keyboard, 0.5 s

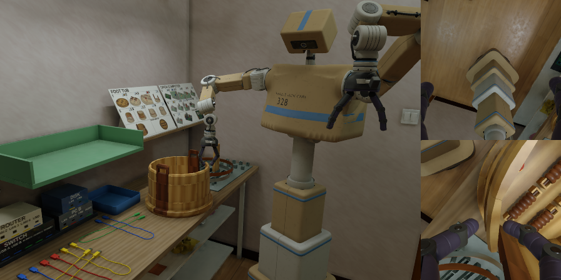R -2 503 1549, -4 100 -1, -97 -4 -23, 26, tips 0 -22 146, 0 21 147. L 419 155 857, 0 100 0, -100 0 5, 126, tips 0 75 146, 0 -74 147. Base. Camera 716, 1 24 97, 100 -2 0

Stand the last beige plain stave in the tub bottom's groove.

R> d8 r36 w77 q26 l1
